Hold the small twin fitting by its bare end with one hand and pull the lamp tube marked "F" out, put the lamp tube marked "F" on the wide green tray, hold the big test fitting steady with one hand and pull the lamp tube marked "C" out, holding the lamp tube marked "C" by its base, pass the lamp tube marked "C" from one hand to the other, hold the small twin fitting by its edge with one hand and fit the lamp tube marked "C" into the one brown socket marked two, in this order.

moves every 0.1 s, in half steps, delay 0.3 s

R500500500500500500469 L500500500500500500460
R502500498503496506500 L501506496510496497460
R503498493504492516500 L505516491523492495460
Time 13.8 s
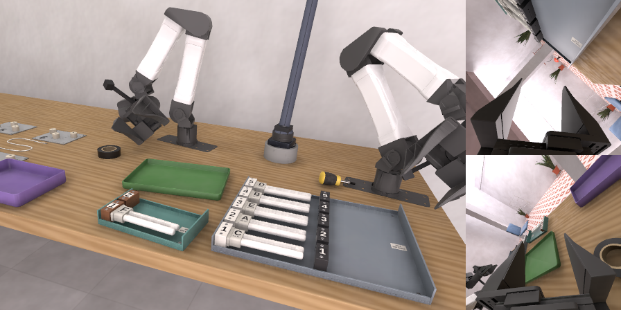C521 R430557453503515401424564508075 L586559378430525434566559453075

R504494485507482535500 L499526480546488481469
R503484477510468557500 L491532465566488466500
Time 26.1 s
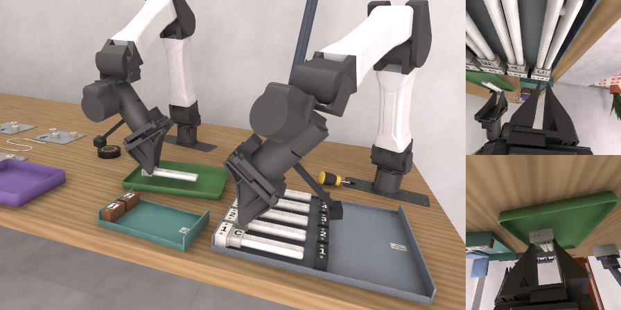C521 R458580424560580491511503599031 L509573367439577518477504403013

hold
R503520504
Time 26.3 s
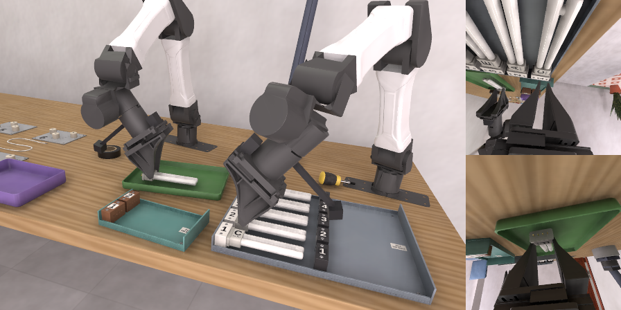C521 R458583424561579492510502599031 L509573367439577518477504403013

hold
hold
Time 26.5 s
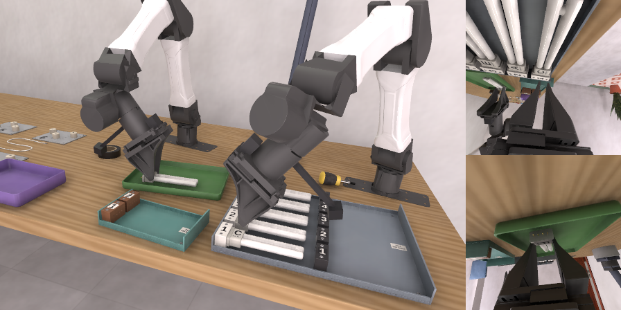C521 R458583424561579492510502599031 L509573367439577518477504403013

R503520504501498496516 L496488503497502505531
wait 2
R502514502502500498500
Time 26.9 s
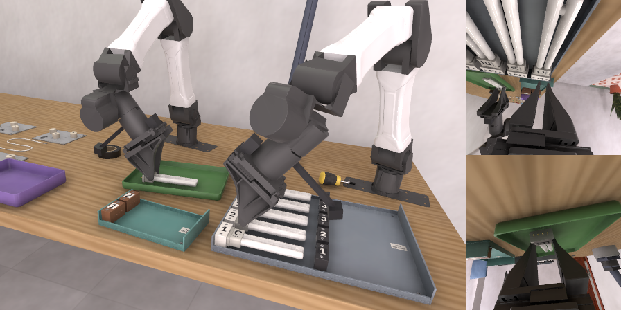C521 R458583424562578492510502599031 L509573367439577518477504403013

R502498502500500498500
R500474500498500500500
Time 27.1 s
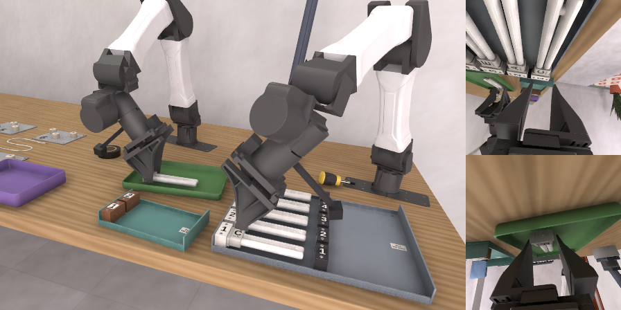C521 R458584424562578492510502599047 L509573367439577518476504403044

R500452502498502502500
R503430504500502502500
R504410497498506502500
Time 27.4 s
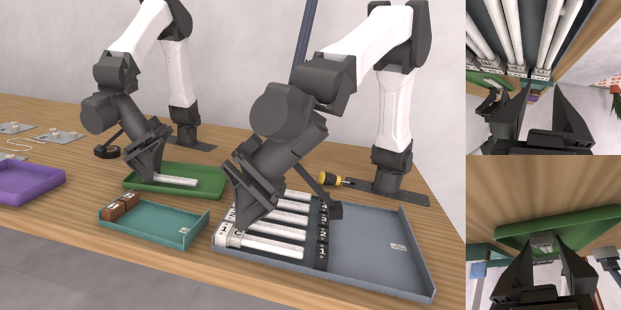C521 R458584424562578493510501599047 L509573367439577518476504403044

R506402485496510503500
R523414466496514503500
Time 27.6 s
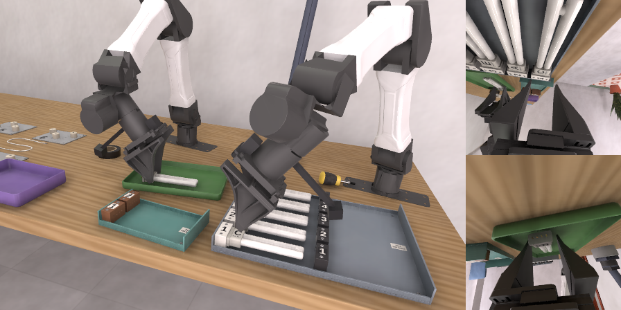C521 R458584425562578493510501599047 L509573367439577518476504403044

R552432438494520501500
R589458419493524497500
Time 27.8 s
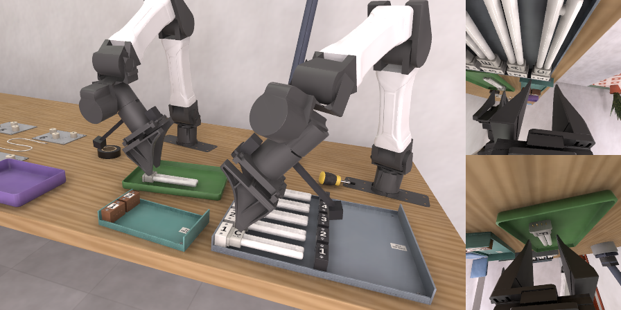C521 R458577424561578492511502599047 L509573367439577518476504403044

R625484411499526492500
R651498414500526486500
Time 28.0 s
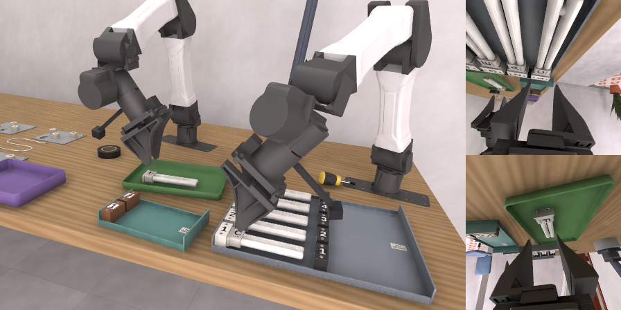C521 R459571421560579489513504599047 L509573367439577518476504403044

R669502421501526482500
R676500434503524477500
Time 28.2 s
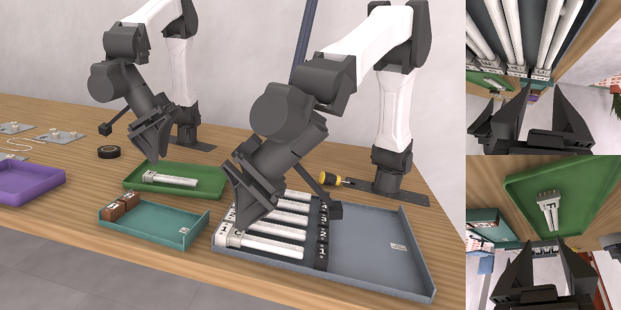C521 R466569417560579487515504599047 L509573367439577518476504403044

R677498452504522473500
R665498468506516473500
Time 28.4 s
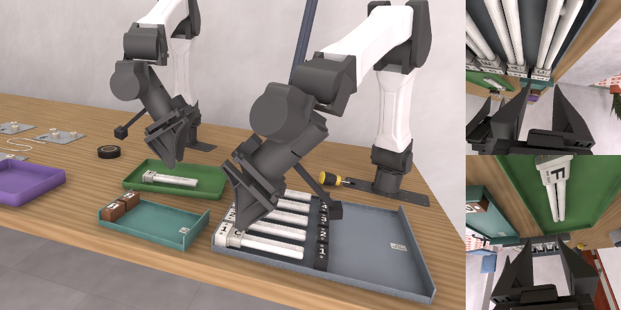C521 R477569412560578485518505598047 L509573367439577518476504403044

R645506483507512475500
R612520492507508481500
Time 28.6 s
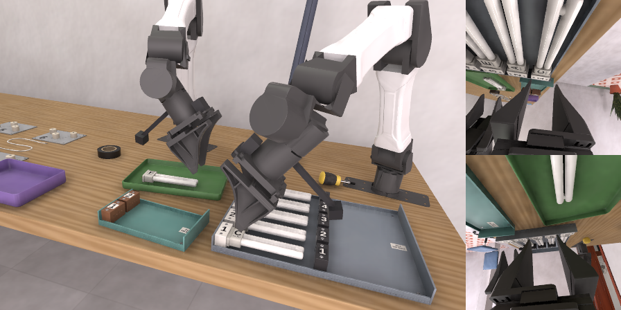C521 R487569408562577484520505598047 L509573367439577518476504403044

R573538502508504487500
R537546507507502493500
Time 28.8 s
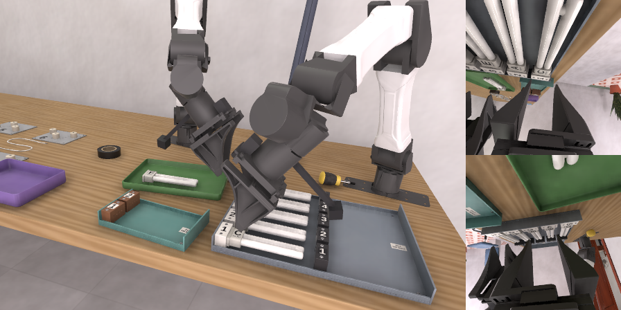C521 R502567405567572482522504597047 L509573367439577518476504403044

R513544506508502497500
R503534506
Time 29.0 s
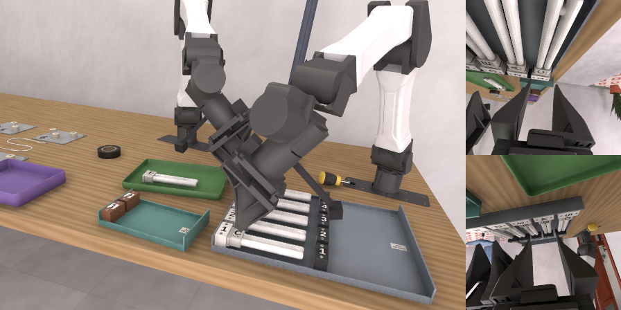C521 R511568405570569482523502597047 L509573367439577518476504403044

hold
hold
